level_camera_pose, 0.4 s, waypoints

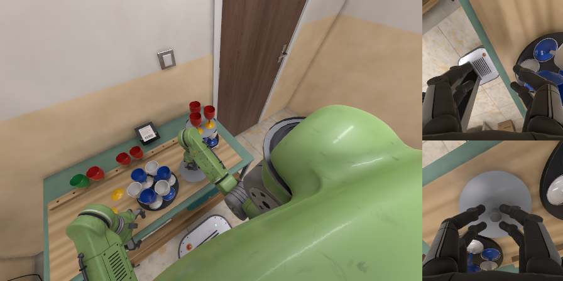R -88 717 339, 0 100 0, -97 0 -23, 24, tips 18 -20 146, 18 20 147, -18 20 147, -18 -20 146. L -296 660 31, 0 100 0, -10 0 100, 72, tips 18 44 147, 18 -44 147, -18 -44 147, -18 44 147. Base. Camera 1612, 0 82 57, 100 0 0
R478679335500600500403500477024t500500500i500500500m500500500r500500500 L426665258500600500490500600072t500500500i500500500m500500500r500500500 B500500500

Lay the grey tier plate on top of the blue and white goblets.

R476680337500600499403500477023i500501500 Lt501500500i500499500
